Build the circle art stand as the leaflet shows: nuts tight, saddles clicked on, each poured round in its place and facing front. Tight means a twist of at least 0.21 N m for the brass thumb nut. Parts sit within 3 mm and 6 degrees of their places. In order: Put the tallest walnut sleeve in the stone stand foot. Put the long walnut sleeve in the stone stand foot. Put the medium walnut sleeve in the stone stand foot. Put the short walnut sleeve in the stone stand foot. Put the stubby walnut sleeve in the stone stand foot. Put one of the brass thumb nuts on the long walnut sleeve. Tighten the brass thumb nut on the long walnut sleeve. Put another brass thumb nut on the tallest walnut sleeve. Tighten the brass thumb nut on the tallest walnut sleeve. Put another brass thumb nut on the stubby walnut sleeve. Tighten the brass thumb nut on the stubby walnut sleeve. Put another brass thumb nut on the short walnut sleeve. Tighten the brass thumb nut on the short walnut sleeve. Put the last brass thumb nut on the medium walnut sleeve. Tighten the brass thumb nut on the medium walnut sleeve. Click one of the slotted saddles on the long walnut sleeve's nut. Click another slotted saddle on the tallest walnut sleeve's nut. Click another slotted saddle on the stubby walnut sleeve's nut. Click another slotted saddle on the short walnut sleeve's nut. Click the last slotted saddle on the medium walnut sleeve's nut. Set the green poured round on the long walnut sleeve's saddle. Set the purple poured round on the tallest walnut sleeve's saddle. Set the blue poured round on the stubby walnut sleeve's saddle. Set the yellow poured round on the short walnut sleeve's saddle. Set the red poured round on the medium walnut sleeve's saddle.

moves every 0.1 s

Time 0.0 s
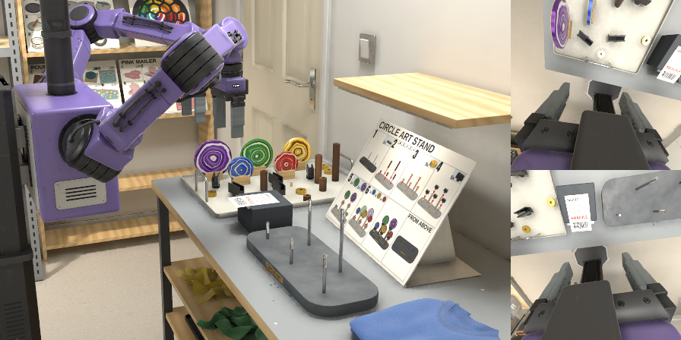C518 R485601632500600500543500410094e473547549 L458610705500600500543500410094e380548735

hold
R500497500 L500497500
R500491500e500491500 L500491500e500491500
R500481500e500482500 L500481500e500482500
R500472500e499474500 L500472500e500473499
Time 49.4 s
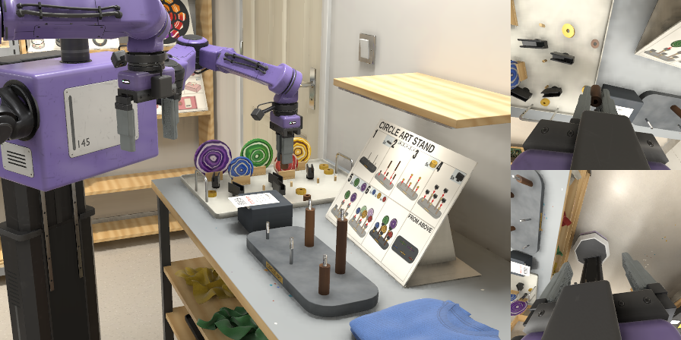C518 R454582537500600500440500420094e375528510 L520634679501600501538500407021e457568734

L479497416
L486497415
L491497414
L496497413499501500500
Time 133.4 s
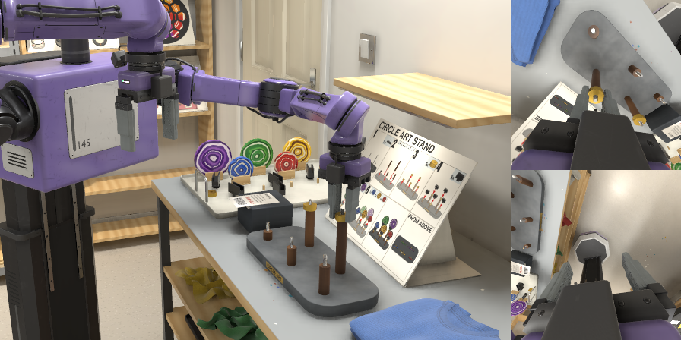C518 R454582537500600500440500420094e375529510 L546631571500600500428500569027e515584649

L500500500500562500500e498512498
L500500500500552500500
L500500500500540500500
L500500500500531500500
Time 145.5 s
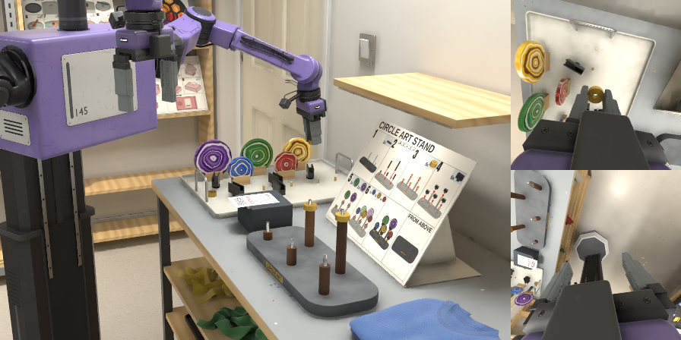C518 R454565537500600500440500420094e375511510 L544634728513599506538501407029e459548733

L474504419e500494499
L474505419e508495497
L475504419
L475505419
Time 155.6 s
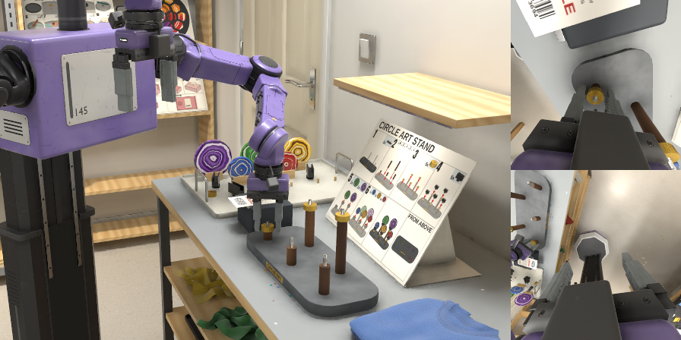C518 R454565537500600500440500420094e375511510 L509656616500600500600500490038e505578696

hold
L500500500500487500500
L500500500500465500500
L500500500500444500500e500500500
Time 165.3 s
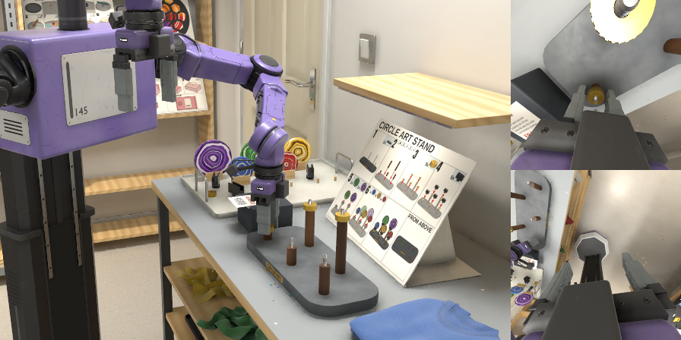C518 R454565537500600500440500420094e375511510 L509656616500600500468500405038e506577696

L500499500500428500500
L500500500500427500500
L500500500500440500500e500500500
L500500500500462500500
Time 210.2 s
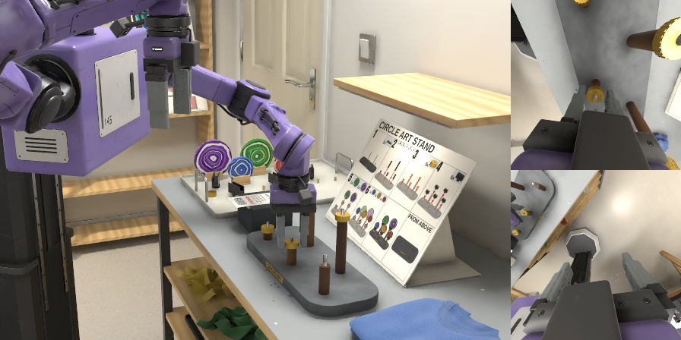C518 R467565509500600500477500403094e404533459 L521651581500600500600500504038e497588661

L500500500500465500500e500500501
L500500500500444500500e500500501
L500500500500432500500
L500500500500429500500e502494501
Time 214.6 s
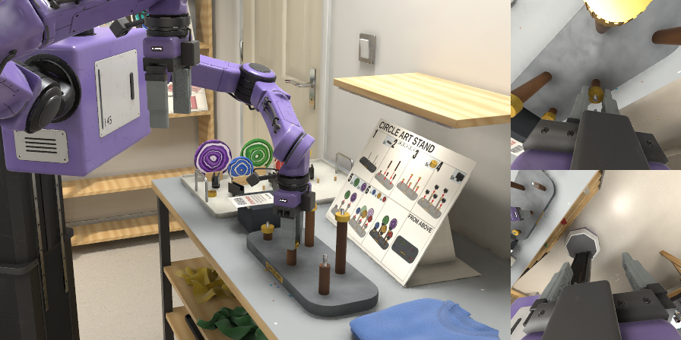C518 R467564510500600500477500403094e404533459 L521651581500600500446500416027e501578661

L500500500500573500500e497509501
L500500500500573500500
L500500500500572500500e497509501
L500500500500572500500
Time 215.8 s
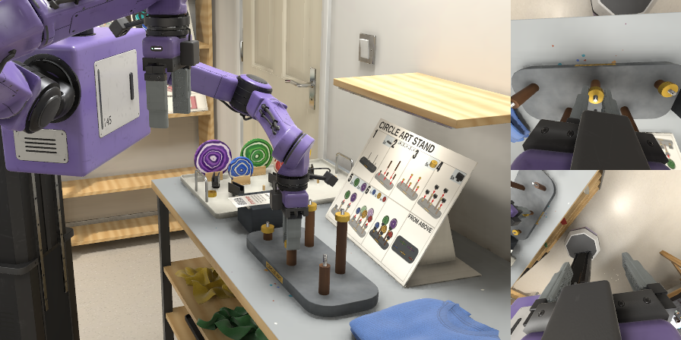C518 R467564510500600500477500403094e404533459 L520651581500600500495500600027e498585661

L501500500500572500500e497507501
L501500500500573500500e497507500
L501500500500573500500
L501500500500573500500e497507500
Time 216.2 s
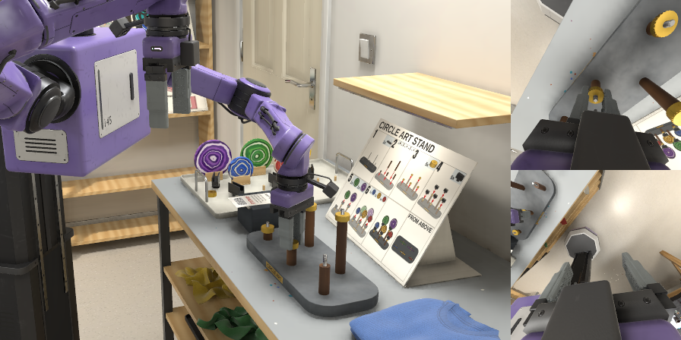C518 R467564510500600500477500403094e404533459 L521651581500600500570500571027e497587661

L501500500500573500500
L501500500500560500500e497507500
L500500499500538500500
hold
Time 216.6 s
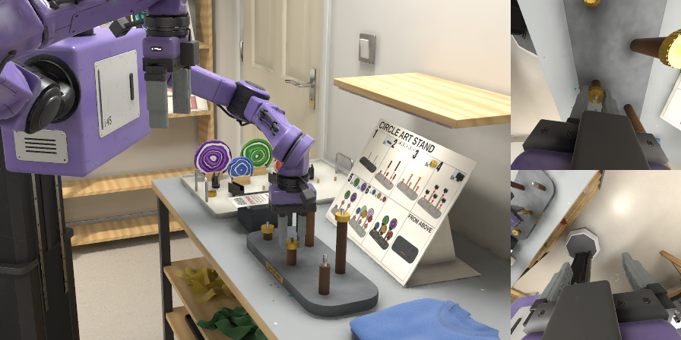C518 R467564510500600500477500403094e404533459 L521651582500600500600500508027e496589661

hold
hold
hold
L500500499500500501511
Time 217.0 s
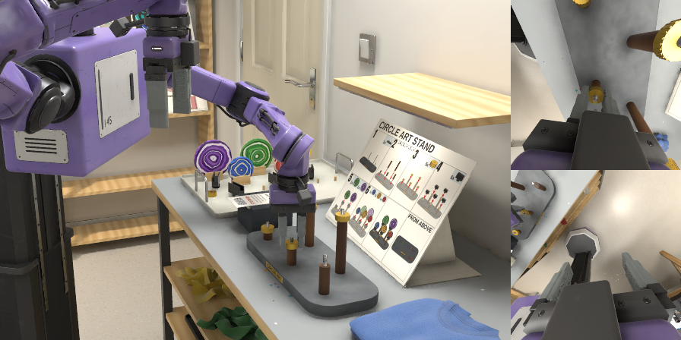C518 R467564510500600500477500403094e404533459 L521651582500600500600500503027e496589661

hold
L500500500
hold
L500500501500488500500
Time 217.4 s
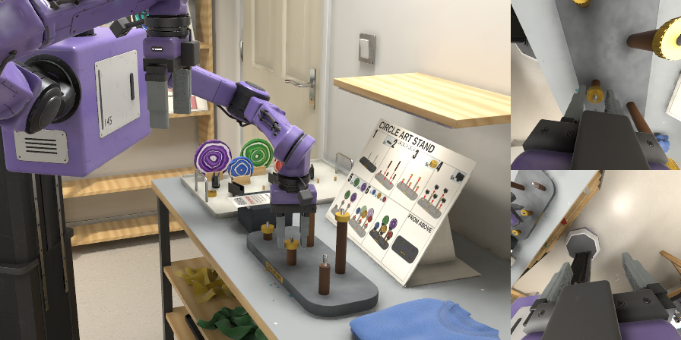C518 R467565509500600500477500403094e404533459 L521651581499600500600501503038e496589661

L500500500500467500500e501497501
L500500500500447500500
L500500500500436500500e501496501
L500500500500433500500
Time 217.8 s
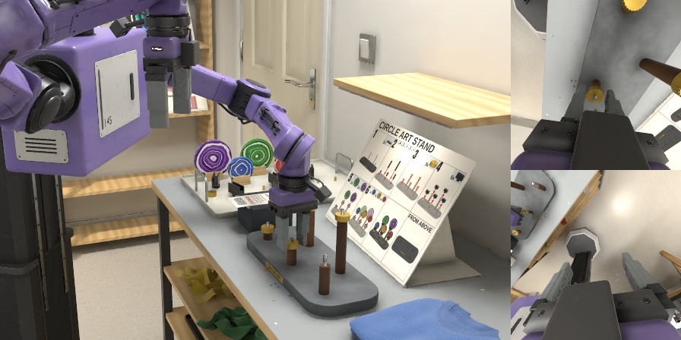C518 R467565510500600500477500403094e404533459 L521651581499600500587501549038e497587661

L500500500500432500500e501497500
L500500500500432500500
L500499500500432500500e502496500
L500500500501432500500
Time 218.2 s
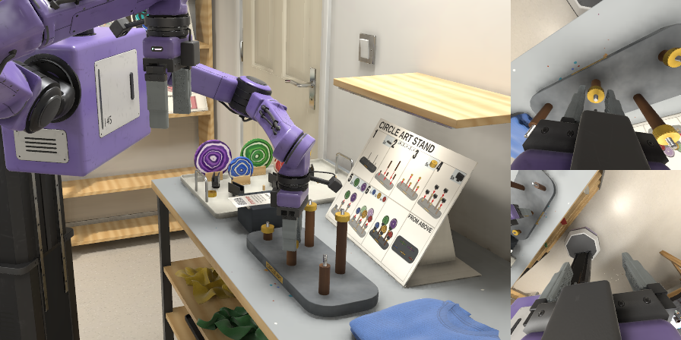C518 R467565510500600500477500403094e404533459 L521651581500600499518501598038e498586661

L500500501501432500500e502496499
L500500500501432500500
L500500500500432500500e502495500
L499500500500432500500e502495500
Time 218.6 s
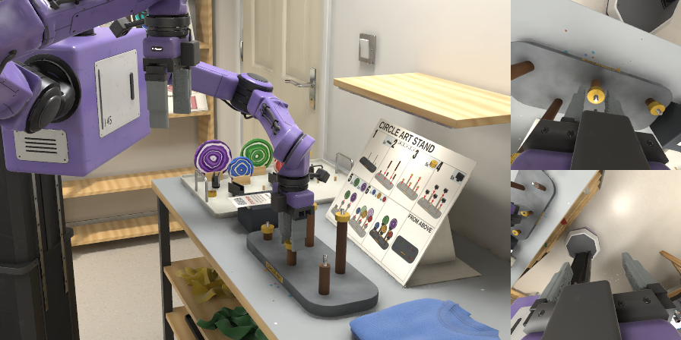C518 R467565510500600500477500403094e404533459 L521651581500600500451500587038e499584661

L500499500500432500500
L500499500500432500500e502495500
L500500500500432500500
L500500500500432500500e501496500
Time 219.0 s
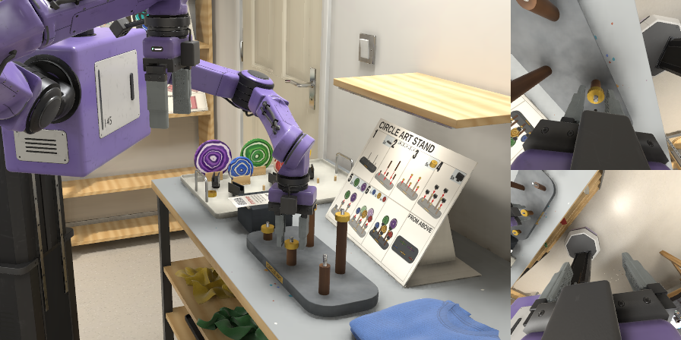C518 R467565510500600500477500403094e404533459 L521651581500600500402500518038e499582661

L500500500500432500500
L500500500500432501500e502495498
L500500500500432501500
L500500501500432500500e502495500
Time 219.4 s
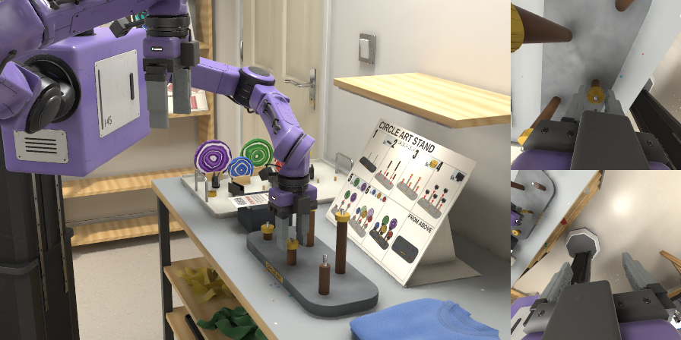C518 R467565510500600500477500403094e404533459 L521651581500600500418500443038e500580661

L500499500500432500500
L499500500500432500500e501495500
L500499500500432500500
L500500500500443500500e501496499
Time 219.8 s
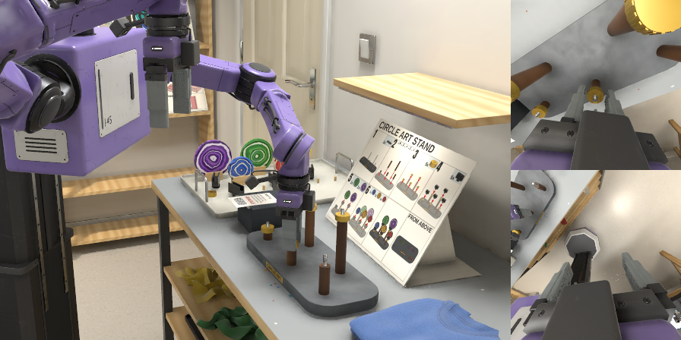C518 R467564510500600500477500403094e404533459 L521651581500600500482500402038e501577661

L500500500500464500500
L500500500
hold
L500500501500500500492
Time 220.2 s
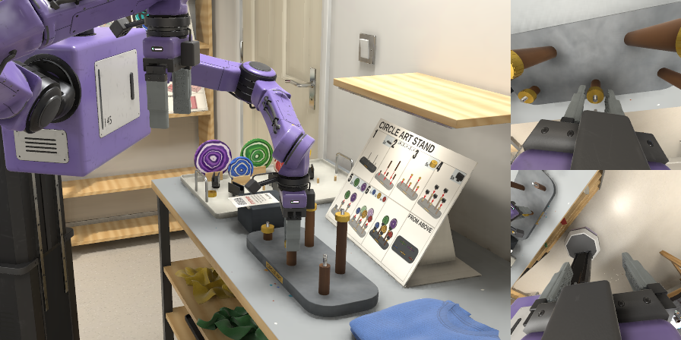C518 R467565510500600500477500403094e404533459 L521651581500600500504500400038e501576660

hold
L500500500500500500492
L500500500500500500492
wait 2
L500500500500511500492
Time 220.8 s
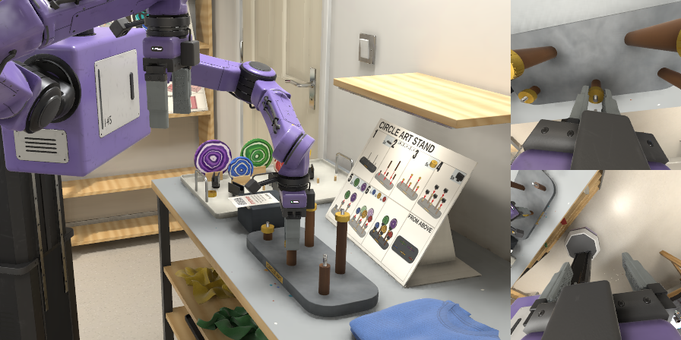C518 R467565510500600500477500403094e404533459 L521651581500600500504500400027e501576661

L500500500500531500500e499503501
L500500500500549500500
L500500500500560500500e498508501
L500500500500563500500
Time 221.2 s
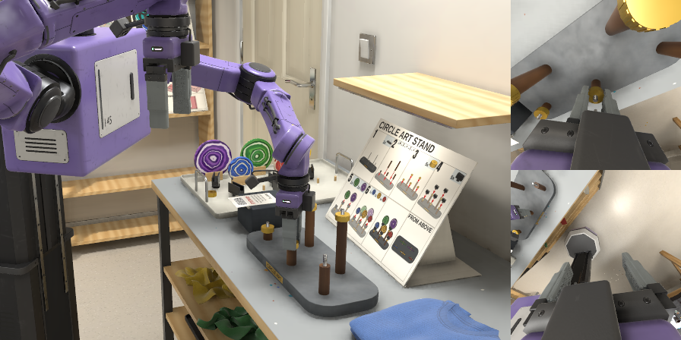C518 R467565510500600500477500403094e404533459 L521651581500600500460500408027e501577661

L500500500500564500500e497509501
L500500500500564500500
L500500500500564500500e497508501
L500500500500564500500
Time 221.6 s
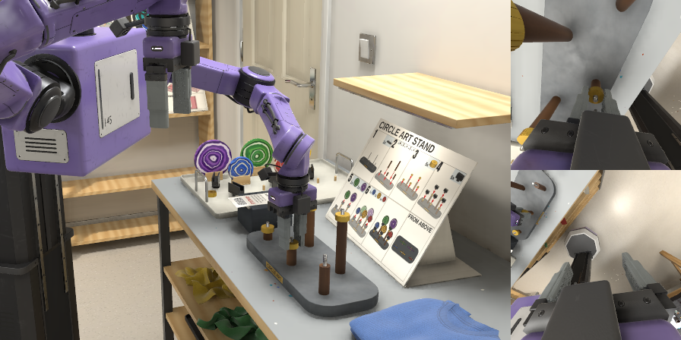C518 R467564510500600500477500403094e404533459 L521651581500600500409500459027e500580661

L500500500500564500500e497509501
L500500500500564500500
L500500500500563500500e497508501
L500500500500563500500
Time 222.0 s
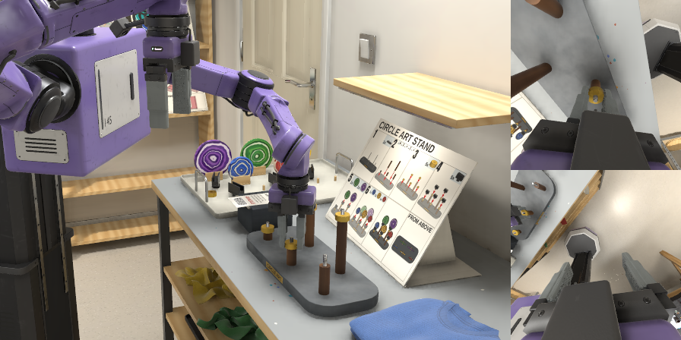C518 R467565510500600500477500403094e404533459 L521651581500600500402500522027e499582661

L500500500500564500500e497507501
L501500500500558500500
L501500500500546500500
L501500500500535500500e499504500
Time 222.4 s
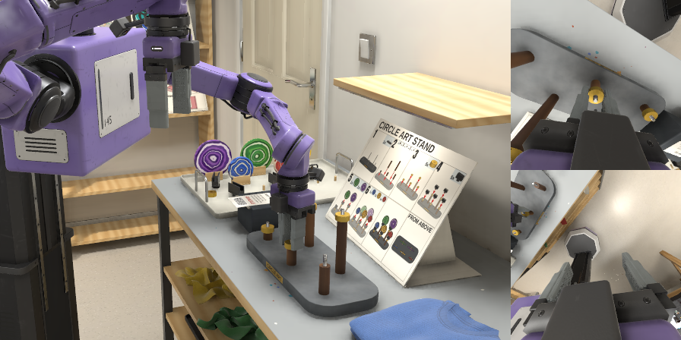C518 R467564510500600500477500403094e404533459 L521651581500600500444500583027e498584661

L501500500500529500500
L501500500500523500500
L500500500500515500500
hold
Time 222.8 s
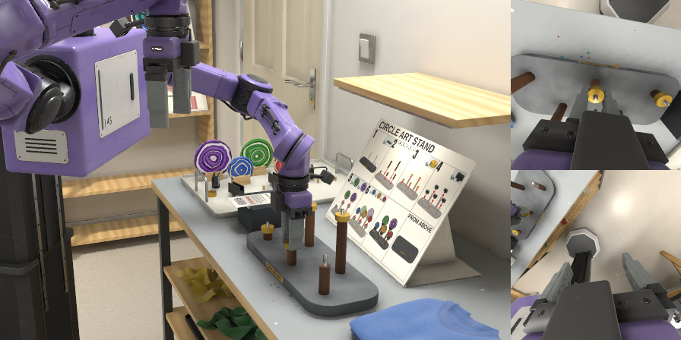C518 R467565510500600500477500403094e404533459 L521651582500600500468500595028e498584661

hold
hold
L499500500500501500516
hold
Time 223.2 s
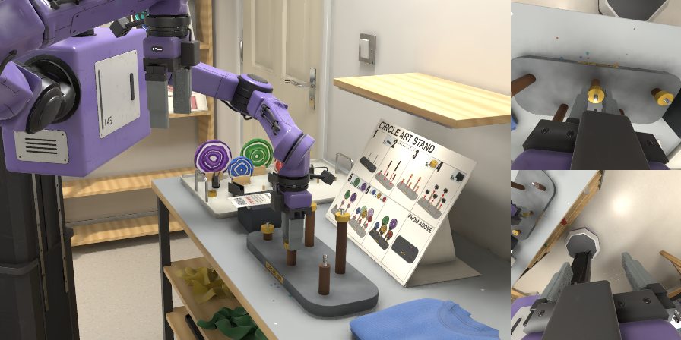C518 R467565510500600500477500403094e404533459 L521651581500600500470500595037e498584661

hold
L500500500
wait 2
L500485500
L499472505e502488508
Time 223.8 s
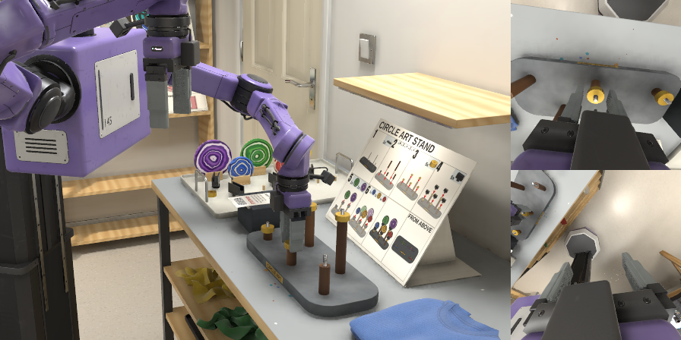C518 R467565510500600500477500403094e404533459 L521651581500600500470500595044e498584661

L497463524e498483528
L492468548e489484550
L489478569500499500500e479484566
L486489580e469485572
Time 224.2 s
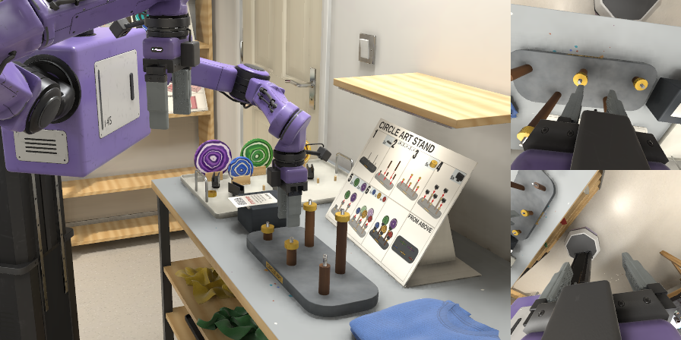C518 R467565509500600500477500403094e404533459 L519640593501600500470500595044e496579674

L482496584500498501500e459485573
L478500584e451483570
L474500582e444480565
L471501581501499501500e437477560
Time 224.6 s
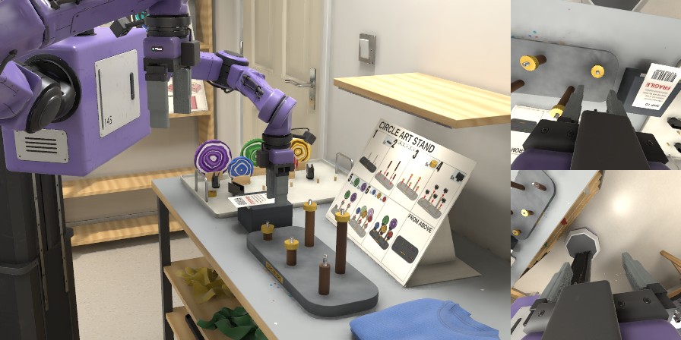C518 R467565510500600500477500403094e404533459 L514639617500600499468501595044e481573698

L468501581501498501500
L465501580
L464500579
L462500578501499501500
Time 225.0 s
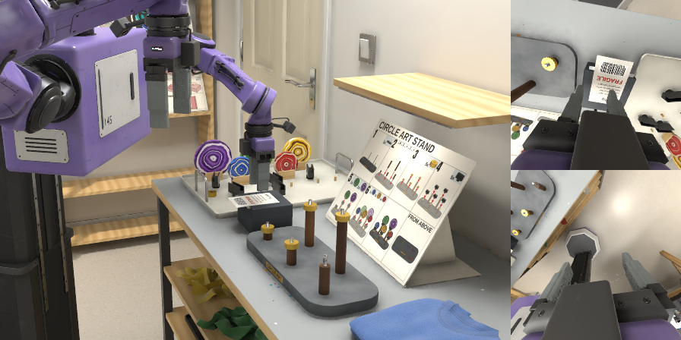C518 R467564510500600500477500403094e404533459 L502639647500600499467501594044e457562715

L461500577
L459501577500498500500
L459501576500498500500
L458502575e424463487
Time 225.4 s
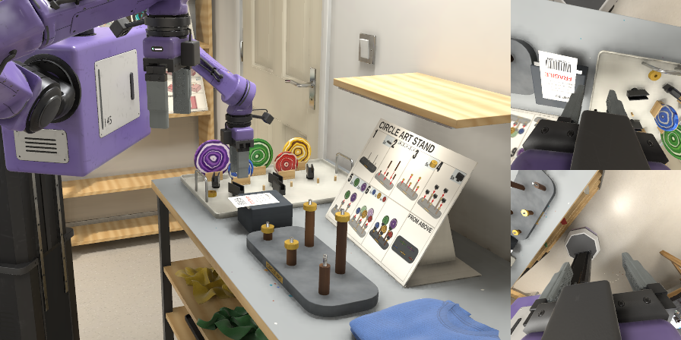C518 R467565510500600500477500403094e404533459 L489639673500600500465501594044e428548719

L458506574
L459514572501499501500
L463528565501498501500
L468541555
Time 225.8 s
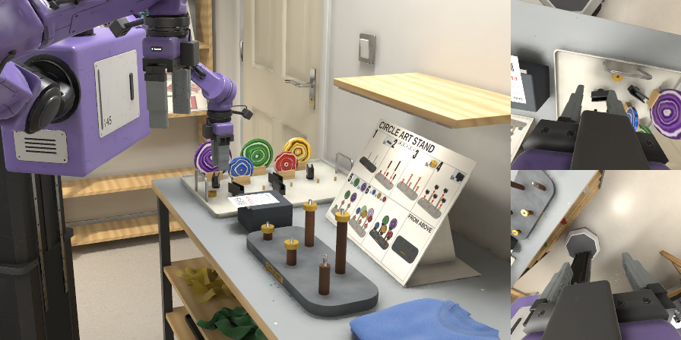C518 R467565509500600500477500403094e404533459 L475643697500600500464500593044e409540713

L478545539
L487541522500500500500
L495527509
hold
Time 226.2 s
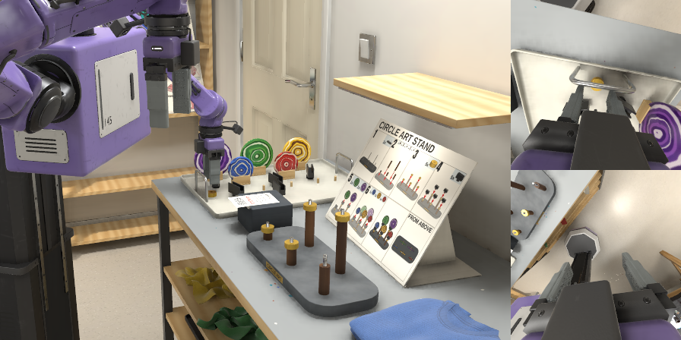C518 R467564510500600500477500403094e404533459 L469657707499600499463501593044e410543715

hold
hold
hold
hold
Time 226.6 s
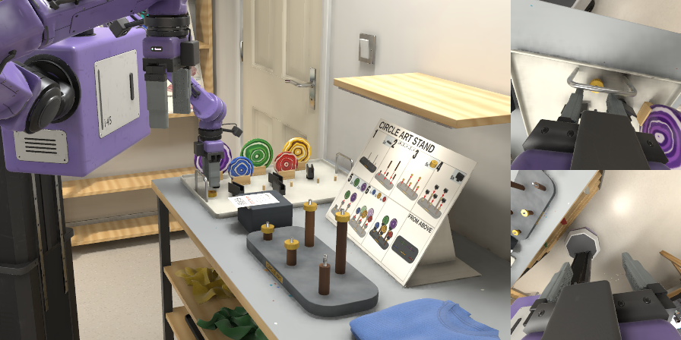C518 R467565510500600500477500403094e404533459 L469658707500600500463500593044e411544715

L500510500
L499519500
L499526500
L500525501
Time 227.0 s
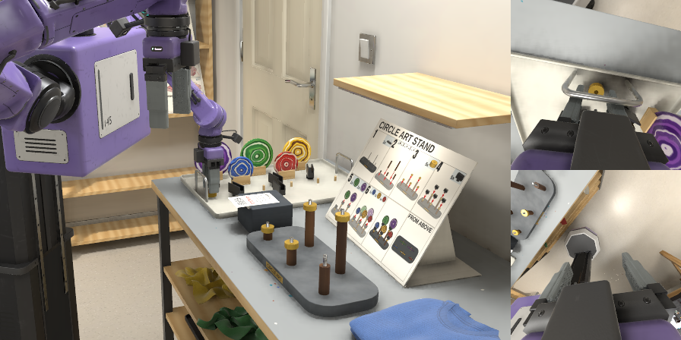C518 R467565510500600500477500403094e404533459 L469664707499600500463500593044e414546716

L500517501
hold
hold
L500500500501500499492
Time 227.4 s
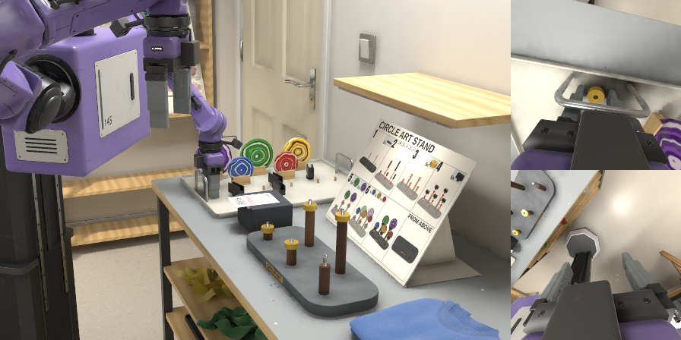C518 R467564510500600500477500403094e404533459 L469667707500600500463500593044e416548717

hold
L500500500
L500500500500500500492
hold
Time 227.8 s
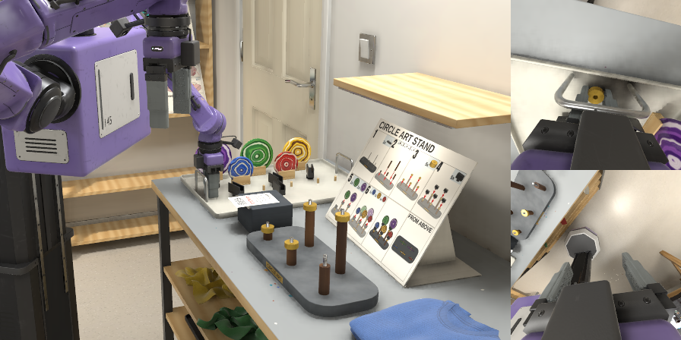C518 R467565510500600500477500403094e404533459 L469667707500600500463500593029e416548717

L500500500500500500492
hold
hold
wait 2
L500485499
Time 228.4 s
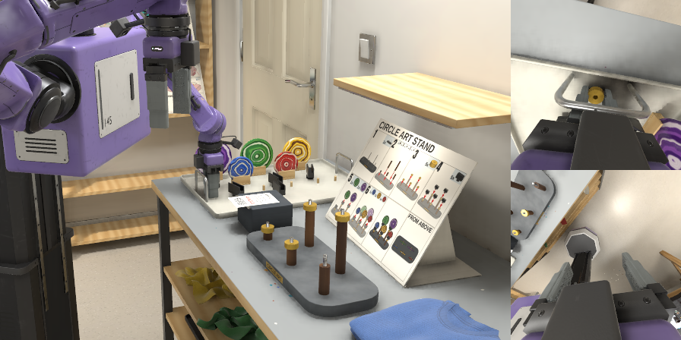C518 R467565510500600500477500403094e404533459 L469667707500600500463500593028e416548717

L501469498500498500500
L505448492500494500500
L510437483499488500500
L520438469499478501500
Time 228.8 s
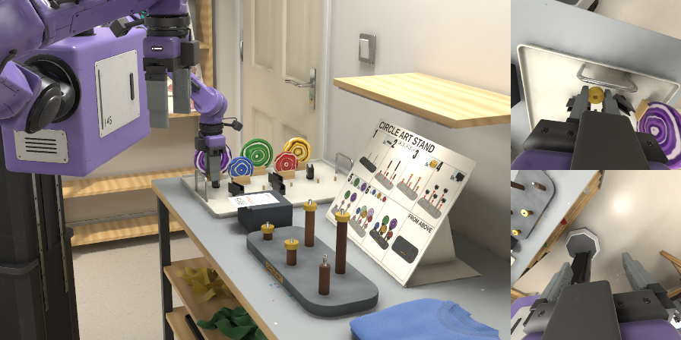C518 R467564510500600500477500403094e404533459 L471651704501600500455500589028e409542714

L528447456499469501500
L535465446500462501500
L538480441500459501500
L538490439500458500500
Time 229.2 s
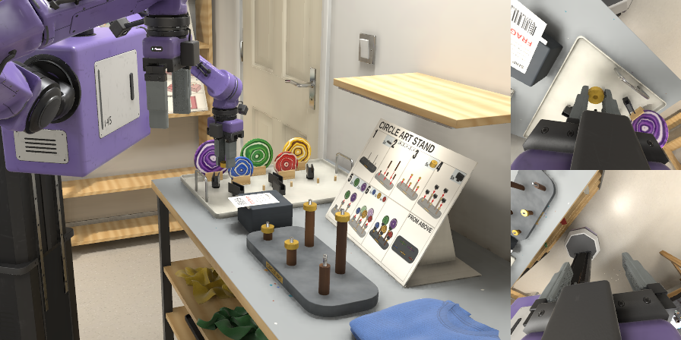C518 R467565510500600500477500403094e404533459 L482639687500600500423499563028e415540715

L536494438500457500500
L534495437500457499500
L533495437499456499500
L532496436499457499500
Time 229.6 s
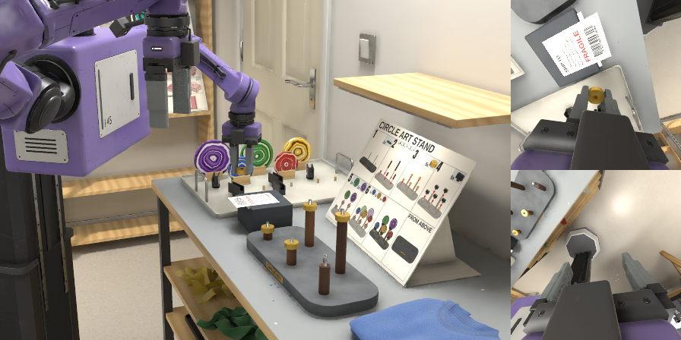C518 R467564510500600500477500403094e404533459 L494637666500600500402500519028e435549719

L531496436499457500500
L529496435500457500500
L528495435500456500500
L527495435500456500500
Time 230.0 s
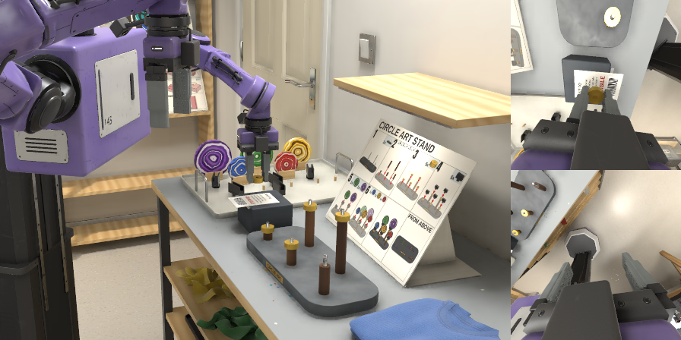C518 R467564510500600500477500403094e404533459 L502636648499600500403500476028e457562715

L526495434500456499500
L525495434500457499500
L524495434500457499500e555525453
L523495434500457500500e551520449
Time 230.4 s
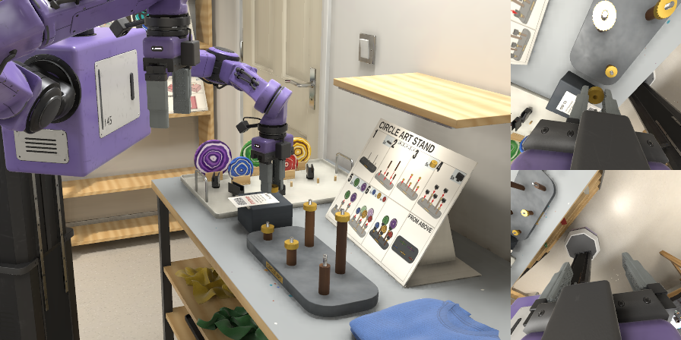C518 R467564510500600500477500403094e404533459 L511635626500600501426500433028e477572702

L522496433499457500500e546516446
L522496433499457499500e542508444
L521496433499457499500e538503441
L521495433500456499500e534498438
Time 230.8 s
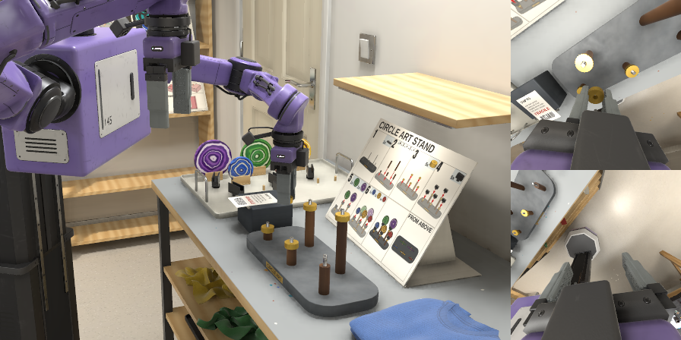C518 R467565510500600500477500403094e404533459 L519634601499600500473500404028e492576683

L520495433500456499500e529496436
L520495432499456499500e523495436
L520496433499457499500e518494434
L521496433499457499500e513491432
